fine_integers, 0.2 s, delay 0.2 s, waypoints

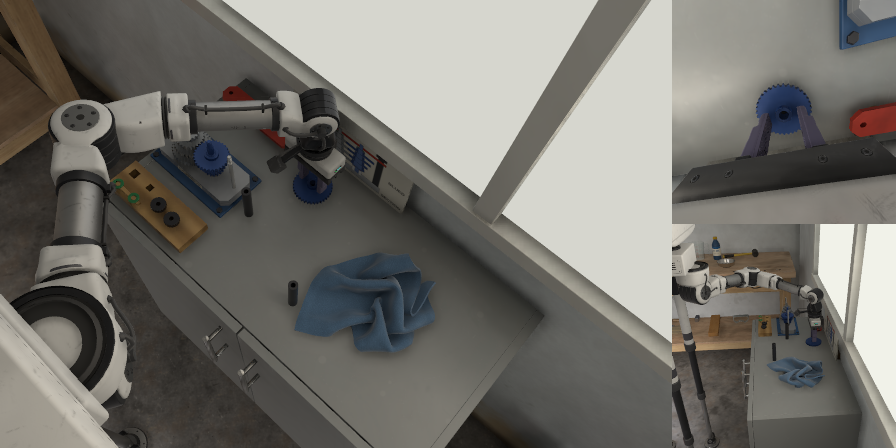R 761 95 32, 1 0 -100, -2 100 0, 37. Base. Camera 292 -294 1081, 37 25 -90, 67 -73 7
76053,9532,3159,-237,31342,59,3710,0,0,0

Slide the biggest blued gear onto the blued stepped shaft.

76053,9532,2159,-96,31353,67,3710,-39,29,3
